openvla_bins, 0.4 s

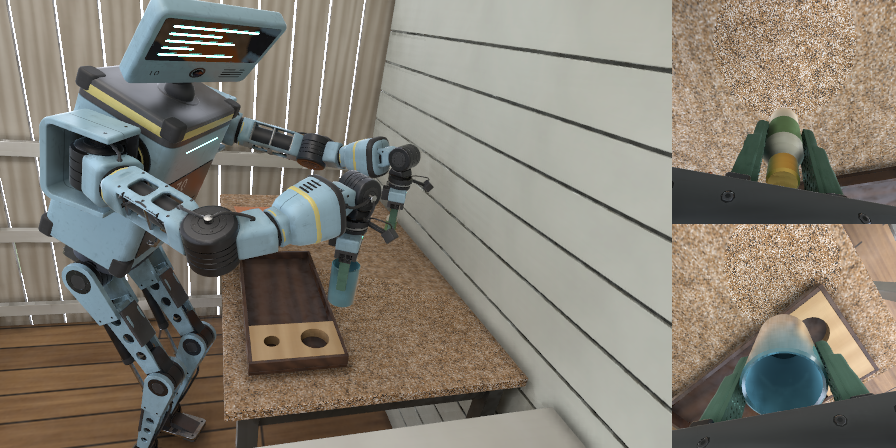R 19 119 956, -14 90 42, -19 39 -90, 63. L 168 0 1281, -12 89 43, -19 40 -89, 32. Base. Camera 699, 13 -90 -43

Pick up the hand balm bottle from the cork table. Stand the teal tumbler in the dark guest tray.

128 128 128 128 128 128 123 128 128 128 128 128 128 55 128 89 105
